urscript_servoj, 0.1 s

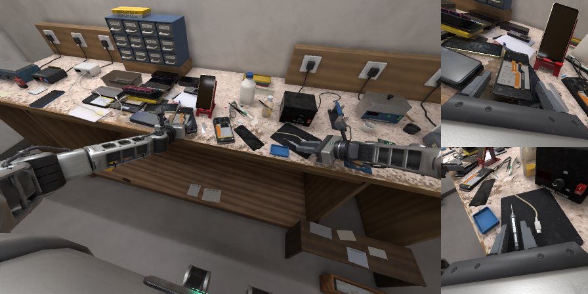R joints 78 24 -141 43 -142 -43 58, 623 -172 19, 42 73 -53, 87 -50 0, 26. L joints 37 47 -64 77 -24 -34 -82, 617 352 26, 92 15 -37, 16 -99 0, 94. Torso joints 417. Camera 116 21 508, 64 18 -75, 27 -96 0
servoj([1.3658, 0.4266, -2.4665, 0.7432, -2.4837, -0.7517, 1.0198]) # right
rq_move(195) # right
servoj([0.6386, 0.8220, -1.1100, 1.3422, -0.4222, -0.5912, -1.4324]) # left
rq_move(37) # left
set_torso([0.417])

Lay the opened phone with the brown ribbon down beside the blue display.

servoj([1.3719, 0.4338, -2.4636, 0.7590, -2.4800, -0.7387, 1.0160]) # right
servoj([0.6384, 0.8220, -1.1094, 1.3424, -0.4234, -0.5912, -1.4317]) # left
